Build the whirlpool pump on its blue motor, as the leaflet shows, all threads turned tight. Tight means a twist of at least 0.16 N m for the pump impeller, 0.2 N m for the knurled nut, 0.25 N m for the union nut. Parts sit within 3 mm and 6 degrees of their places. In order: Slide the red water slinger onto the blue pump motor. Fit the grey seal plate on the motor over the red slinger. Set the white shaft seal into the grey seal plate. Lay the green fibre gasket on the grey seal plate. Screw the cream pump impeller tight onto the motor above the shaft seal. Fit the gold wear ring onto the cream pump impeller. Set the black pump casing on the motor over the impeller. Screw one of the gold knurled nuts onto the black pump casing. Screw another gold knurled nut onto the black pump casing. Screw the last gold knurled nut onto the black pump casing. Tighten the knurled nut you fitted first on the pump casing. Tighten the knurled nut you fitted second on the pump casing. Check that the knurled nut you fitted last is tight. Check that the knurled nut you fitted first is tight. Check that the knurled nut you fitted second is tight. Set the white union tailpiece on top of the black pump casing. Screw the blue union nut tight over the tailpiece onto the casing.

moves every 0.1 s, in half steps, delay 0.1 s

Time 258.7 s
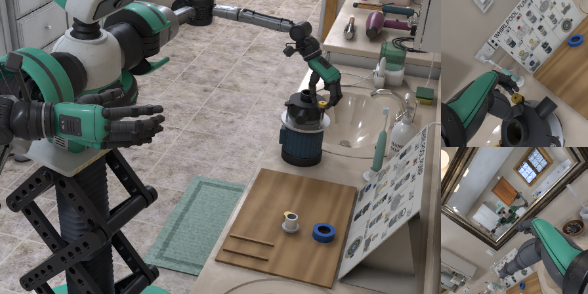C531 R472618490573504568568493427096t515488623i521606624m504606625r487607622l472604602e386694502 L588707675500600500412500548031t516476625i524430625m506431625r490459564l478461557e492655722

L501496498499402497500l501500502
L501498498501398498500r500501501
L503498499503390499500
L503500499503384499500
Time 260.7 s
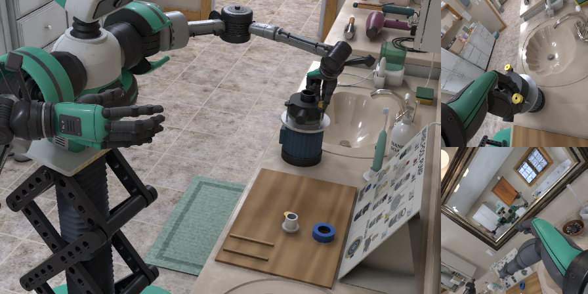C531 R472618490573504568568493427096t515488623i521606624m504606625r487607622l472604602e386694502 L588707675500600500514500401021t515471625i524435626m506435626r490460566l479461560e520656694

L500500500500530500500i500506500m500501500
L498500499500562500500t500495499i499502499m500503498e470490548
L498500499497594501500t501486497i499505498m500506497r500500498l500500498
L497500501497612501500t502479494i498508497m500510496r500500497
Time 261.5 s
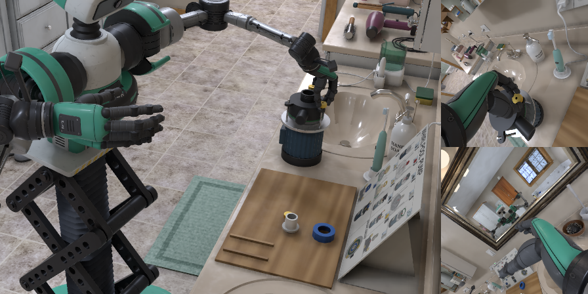C531 R472618490573504568568493427096t515488623i521606624m504606625r487607622l472604602e386694502 L588707675500600500417500444017t516470624i523437626m506437626r490460562l479461556e503655714

L498502499499614502500m499511495r500500497l500500498
L498502499497608501500
L497502501497600501500i498510497r500499497l500499498
L497502501496596500500
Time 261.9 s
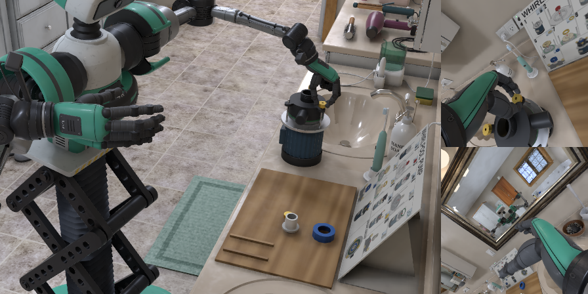C531 R472618490573504568568493427096t515488623i521606624m504606625r487607622l472604602e386694502 L588707675499600501403499526017t515469624i524438625m506437626r490460559l479460554e491655723

L499500502497594501500
L499500502497594501500r500499498l500499498
L499502502497598501500
L499500502497606501500
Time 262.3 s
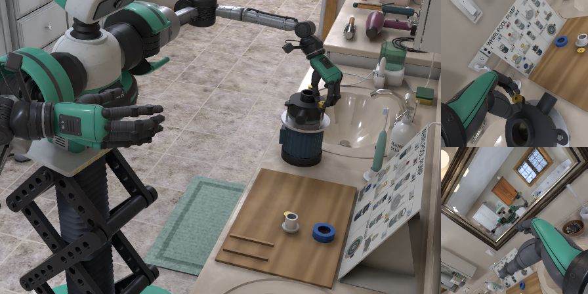C531 R472618490573504568568493427096t515488623i521606624m504606625r487607622l472604602e386694502 L588707675500600500434500575017t515469624i524438625m506437626r490459557l478459552e494655721

L499500502499612502500r500498499e583496436
L502500501499614502500
L502498501500610500500
L502500501500602500500
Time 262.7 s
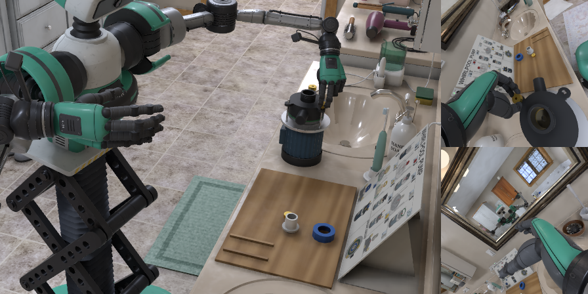C531 R472618490573504568568493427096t515488623i521606624m504606625r487607622l472604602e386693502 L588707675500600499505501600017t515469624i524438625m506437625r490457556l478458551e509655709

L500498500500572500500
L498498499502534501500
L497498501502510501500
hold
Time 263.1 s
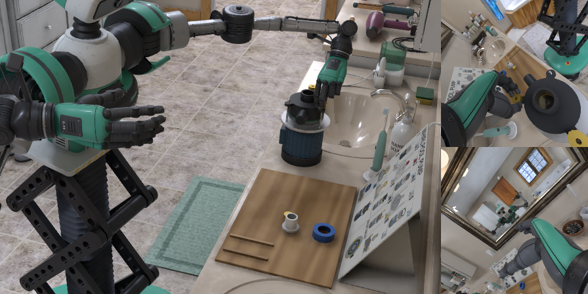C531 R473618489573504568568493427096t515488623i521606624m504606625r487607622l472604602e386694502 L588707675500600499545501589017t515470624i524438625m506437625r490457556l478458551e521656692

Lt500483495i498508498m500509497
L500498500t500487496i499506498m500507497
L500498500502496501500t500494499i500503499m500503499
L500500500500488500500t501500500i501500500m500500499
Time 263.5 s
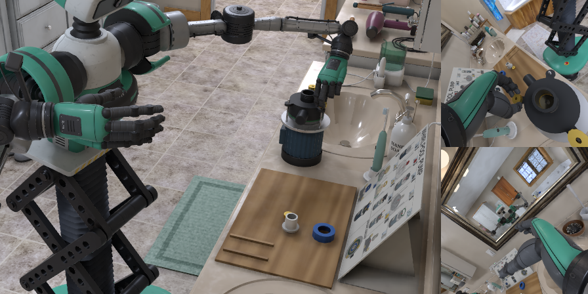C531 R472618490573504568568493427096t515488623i521606624m504606625r487607622l472604602e386694502 L588707675500600499545501589018t515470624i524438626m506437626r490457556l478458551e521656691

L499500502500458500500t500501500i500499500m500499500
L499502502500420500500t501501500i500498500m500498500e432492601
L497502501501394498500t500501500i499497500m500498500
L496500500501384498500t500504500i500496500m500497500
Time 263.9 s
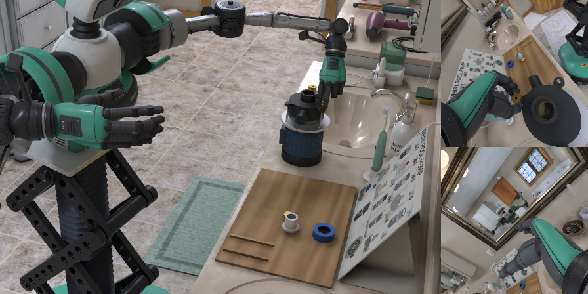C531 R472618490573504568568493427096t515488623i521606624m504606625r487607622l472604602e386693502 L588708675499600501499499600022t515472625i524435626m506434626r490457556l478458551e510655707

L498498499499384497500t500504500i499494500m500495500r500502504l500500503
L499498497499390497500l500501503
L500500496499396497500i500498500m500498500r500502507l501502506
L500498496499400497500r500500504
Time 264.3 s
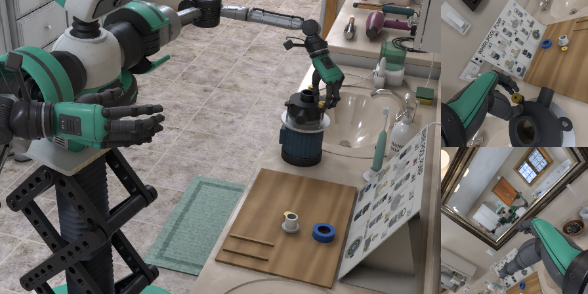C531 R472618490573504568568493427096t515488623i521606624m504606625r487607622l472604602e386694502 L588708675499600501429499571031t515476625i524430626m506429626r490459560l478460555e495655721

L499498497499404497500r500500504l500500503e470504518
L500498500501404498500l500500502
L503500499501402498500r500500502
L503498499501398498500
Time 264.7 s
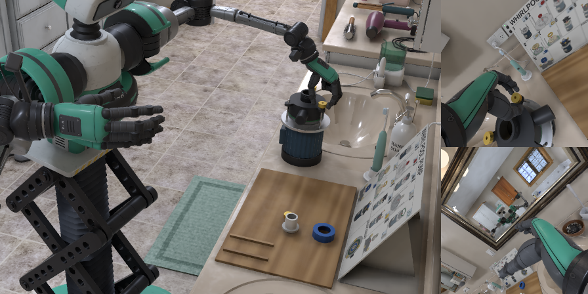C531 R472618490573504568568493427096t515488623i521606624m504606625r487607622l472604602e386694501 L588707675499600499401499511031t515476625i524430626m506429626r490459564l478460558e491655722

L503498499503390499500r500501501l500500501
L503500499504384500500r500501501
L503498499504382500500e580498441
L503500499504380500500
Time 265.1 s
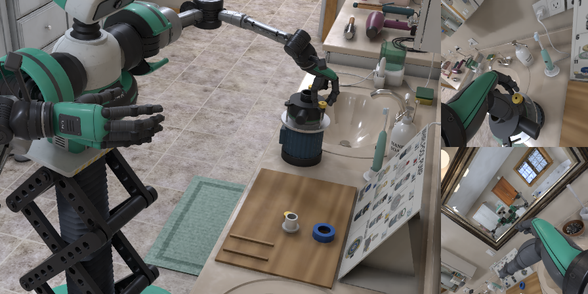C531 R472618490573504568568493427096t515488623i521606624m504606625r487607622l472604602e386694502 L588707675500600499416499445031t515476625i524430626m506429626r490460565l478460559e499656718

L505496498504380500500
L502502496504380502500e577500409
L502498496502382501500
L502496496502402501500
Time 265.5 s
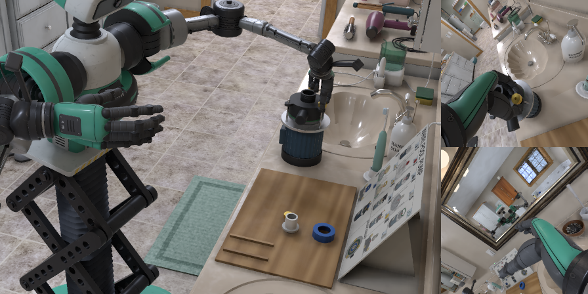C531 R472618490573504568568493427096t515488623i521606624m504606625r487607622l472604602e386694502 L589708674501600499484499401031t515476625i524430626m506429626r490460566l478460559e514655702

L499500497501446503500
L498500499501482503500
hold
hold
